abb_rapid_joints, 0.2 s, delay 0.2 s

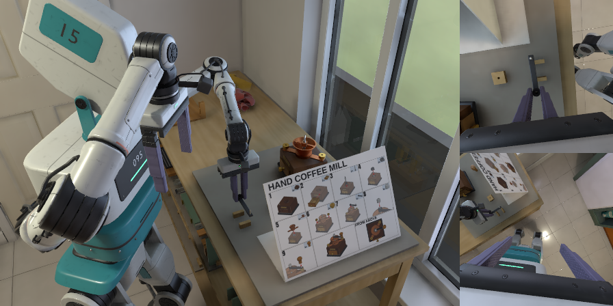R joints 133 23 -74 93 -45 115 -94, 294 -83 484, 0 0 -100, 0 -100 0, 128. L joints 101 68 -116 131 83 -75 12, 331 271 82, 0 0 -100, -78 -63 0, 20. Torso joints 375. Base. Camera 615 -675 1001, -25 76 -60, 96 28 -4
T_ROB_R: MoveAbsJ [132.6,23.4,-74.2,92.9,-44.6,115.2,-94.0], vmax, fine, tool0;
T_ROB_R: g_MoveTo 128.0;
T_ROB_L: MoveAbsJ [101.2,68.0,-115.9,131.3,82.8,-75.4,12.2], vmax, fine, tool0;
T_ROB_L: g_MoveTo 20.1;
Set_torso [375.1];
Set_base [0.0,0.0,0.0];

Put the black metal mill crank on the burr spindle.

T_ROB_L: MoveAbsJ [106.8,73.8,-110.8,119.0,92.0,-83.7,-8.7], vmax, fine, tool0;
T_ROB_L: g_MoveTo 13.7;
